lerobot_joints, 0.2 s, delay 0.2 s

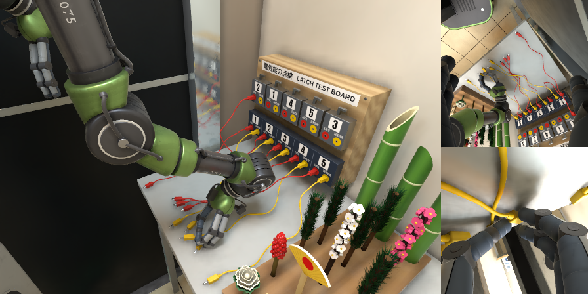R joints 69 0 63 21 -102 101, 130 -375 799, -54 50 -67, -82 -48 31, 7, tips 0 -12 145, 12 13 147, -12 11 147. L joints -60 -2 140 -25 -94 -144, 309 -92 1183, 8 -21 -97, 96 -26 14, 126, tips 0 75 145, 12 -74 147, -12 -74 147. Torso joints 797. Base. Camera -282 -404 1370, 83 -4 -56, -5 -100 0
{"right_j1.pos": 69.4, "right_j2.pos": -0.5, "right_j3.pos": 62.8, "right_j4.pos": 20.8, "right_j5.pos": -101.9, "right_j6.pos": 100.6, "right_grip.pos": 6, "right_thumb_x.pos": 0.0, "right_thumb_y.pos": -12.2, "right_thumb_z.pos": 145.3, "right_index_x.pos": 11.5, "right_index_y.pos": 12.7, "right_index_z.pos": 146.8, "right_middle_x.pos": -11.5, "right_middle_y.pos": 11.3, "right_middle_z.pos": 146.8, "left_j1.pos": -59.8, "left_j2.pos": -1.9, "left_j3.pos": 139.7, "left_j4.pos": -24.6, "left_j5.pos": -93.8, "left_j6.pos": -144.1, "left_grip.pos": 100, "left_thumb_x.pos": 0.0, "left_thumb_y.pos": 75.2, "left_thumb_z.pos": 145.4, "left_index_x.pos": 11.5, "left_index_y.pos": -74.1, "left_index_z.pos": 146.5, "left_middle_x.pos": -11.5, "left_middle_y.pos": -74.1, "left_middle_z.pos": 146.5, "t1.pos": 796.9, "forward.pos": 0.0, "left.pos": 0.0, "turn_left.pos": 0.0}

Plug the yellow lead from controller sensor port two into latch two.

{"right_j1.pos": 69.5, "right_j2.pos": -0.5, "right_j3.pos": 62.7, "right_j4.pos": 20.8, "right_j5.pos": -101.9, "right_j6.pos": 100.6, "right_grip.pos": 3, "right_thumb_x.pos": 0.0, "right_thumb_y.pos": -13.2, "right_thumb_z.pos": 145.3, "right_index_x.pos": 11.5, "right_index_y.pos": 12.7, "right_index_z.pos": 146.3, "right_middle_x.pos": -11.5, "right_middle_y.pos": 2.1, "right_middle_z.pos": 146.9, "left_j1.pos": -59.8, "left_j2.pos": -1.8, "left_j3.pos": 139.7, "left_j4.pos": -24.7, "left_j5.pos": -93.8, "left_j6.pos": -144.1, "left_grip.pos": 100, "left_thumb_x.pos": 0.0, "left_thumb_y.pos": 75.2, "left_thumb_z.pos": 145.4, "left_index_x.pos": 11.5, "left_index_y.pos": -74.1, "left_index_z.pos": 146.5, "left_middle_x.pos": -11.5, "left_middle_y.pos": -74.1, "left_middle_z.pos": 146.5, "t1.pos": 796.8, "forward.pos": 0.1, "left.pos": -0.1, "turn_left.pos": 0.0}
